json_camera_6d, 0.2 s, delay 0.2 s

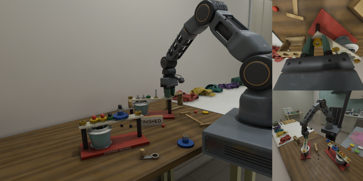R 196 24 1023, 6 98 19, -77 17 -62, 27. Base. Camera 365, -6 -98 -19
{"arm": {"position": [0.196, 0.024, 1.023], "rotation": [0.637, 0.111, -0.763, -0.768, 0.171, -0.617], "gripper": 0.027}, "base": [0.000, 0.000, 0.000]}

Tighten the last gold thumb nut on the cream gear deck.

{"arm": {"position": [0.196, 0.024, 1.023], "rotation": [0.638, 0.111, -0.762, -0.767, 0.171, -0.618], "gripper": 0.042}, "base": [0.000, 0.000, 0.000]}
